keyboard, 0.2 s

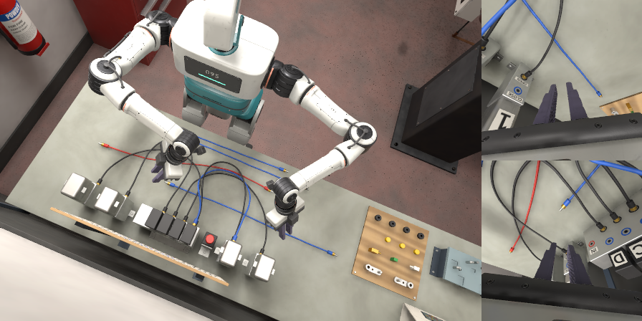R -173 1092 294, -45 88 -14, 20 -6 -98, 24. L 293 1118 101, 21 89 -40, 80 8 59, 21. Base. Camera 1241, 11 94 31, 99 -12 0

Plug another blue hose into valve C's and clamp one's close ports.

R> d13 f1 i1 e7 j1 L> d47 f5 s15 q7 l1
